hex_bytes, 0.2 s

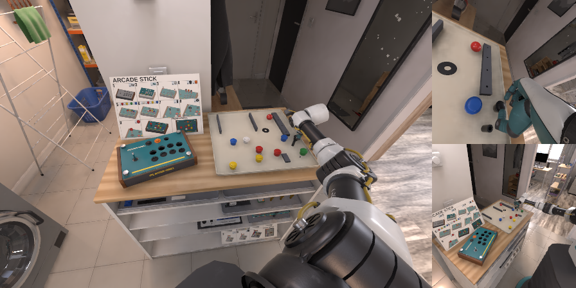R 420 577 678, 1 100 0, 38 0 93, 12, tips 18 28 106, 18 66 108, 6 44 74, -10 40 66, -21 39 59. Base. Head -38 42. Camera 610, 1 69 73, 100 -1 0

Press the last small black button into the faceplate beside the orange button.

8047FD84F800800800E08800800800800800800800800800800800800800800800800800800800800
